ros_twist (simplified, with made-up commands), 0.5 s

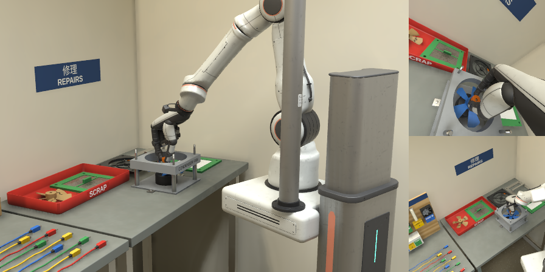R 553 126 101, 1 0 -100, 100 7 1, 7, tips 26 47 176, 22 87 178, 10 64 89, -15 61 79, -31 60 72. Base. Camera -953 1188 605, 75 -62 -23, -64 -77 0

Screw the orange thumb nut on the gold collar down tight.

twist: {linear: {x: 0.001, y: -0.002, z: 0.002}, angular: {x: 0.02, y: -0.01, z: -0.77}}
gripper: {position: 0.000}
thumb: {thumb_x: 0.000, thumb_y: 0.000, thumb_z: 0.000}
index: {index_x: 0.000, index_y: 0.004, index_z: 0.001}
middle: {middle_x: 0.000, middle_y: 0.000, middle_z: 0.000}
ring: {ring_x: 0.000, ring_y: 0.000, ring_z: 0.000}
little: {little_x: 0.000, little_y: 0.000, little_z: 0.000}
cmd_vel: {linear: {x: 0.000, y: 0.000}, angular: {z: -0.002}}
